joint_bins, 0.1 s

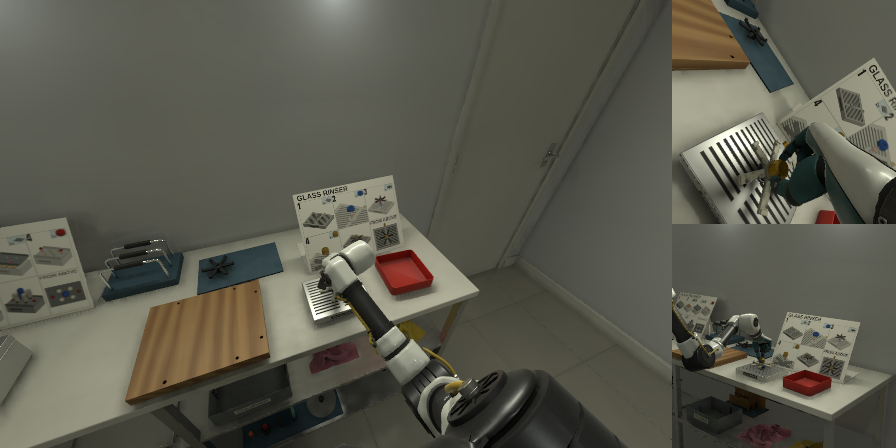R joints 12 22 100 15 -73 -4, 505 -371 79, 2 -16 -99, 100 7 1, 12, tips 16 28 124, 16 64 126, 6 45 62, -10 42 56, -22 42 51. Torso joints 447. Base. Head -36 36. Camera 63 -56 705, 66 -47 -59, -58 -81 0

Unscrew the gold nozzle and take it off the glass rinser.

124 139 130 155 136 88 0 128 128 128 128 128 128 128 128 128 128 128 128 128 128 128 128 128 128 128 128 128
